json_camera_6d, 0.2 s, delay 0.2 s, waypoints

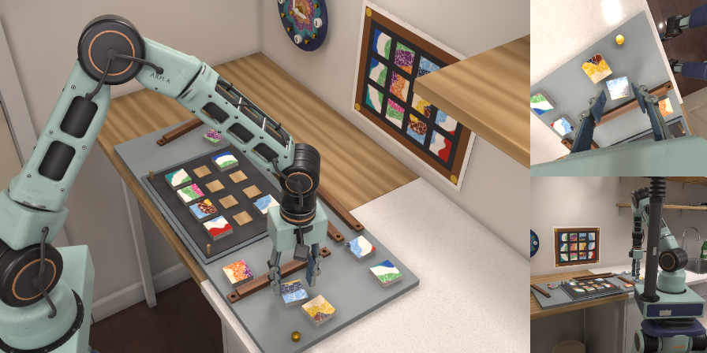R 56 201 1191, -1 76 65, -95 19 -24, 59. Base. Camera 1000, 0 -76 -65
{"arm": {"position": [0.056, 0.201, 1.191], "rotation": [0.306, 0.623, -0.720, -0.952, 0.195, -0.236], "gripper": 0.059}, "base": [0.000, 0.000, 0.000]}

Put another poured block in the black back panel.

{"arm": {"position": [0.054, 0.204, 1.193], "rotation": [0.305, 0.622, -0.721, -0.952, 0.198, -0.233], "gripper": 0.059}, "base": [0.000, 0.000, 0.000]}
